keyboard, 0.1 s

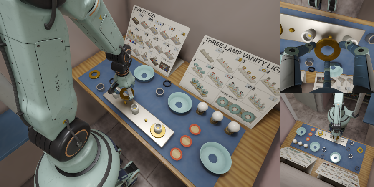R -96 607 429, 0 100 0, -45 0 89, 70, tips 0 -42 146, 38 21 146, -38 21 146. Base. Camera 743, -4 82 57, 100 4 0

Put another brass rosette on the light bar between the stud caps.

> d11 f4 s17 x15
